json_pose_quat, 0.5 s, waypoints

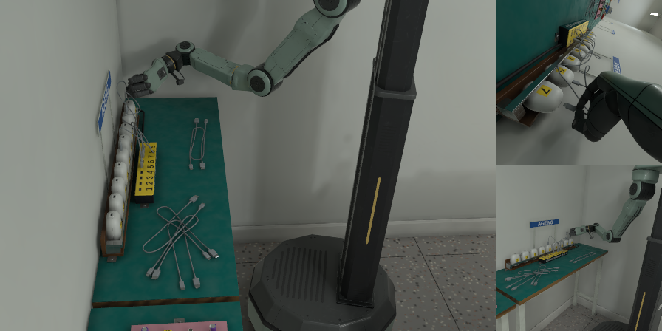R 777 -69 145, 92 22 -31, -23 97 2, 0, tips 22 46 129, 25 64 131, 8 54 77, -13 52 68. Base. Camera 91 1732 1114, 11 -82 -56, -99 -16 4
{"arm": {"position": [0.777, -0.069, 0.145], "rotation": [0.581, -0.087, 0.806, 0.074], "gripper": 0.000, "thumb": [0.022, 0.046, 0.129], "index": [0.025, 0.064, 0.131], "middle": [0.008, 0.054, 0.077], "ring": [-0.013, 0.052, 0.068]}, "base": [0.000, 0.000, 0.000]}

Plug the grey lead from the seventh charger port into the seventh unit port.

{"arm": {"position": [0.777, -0.069, 0.142], "rotation": [0.596, -0.086, 0.794, 0.084], "thumb": [0.023, 0.051, 0.126], "index": [0.026, 0.059, 0.128], "ring": [-0.013, 0.052, 0.067]}}
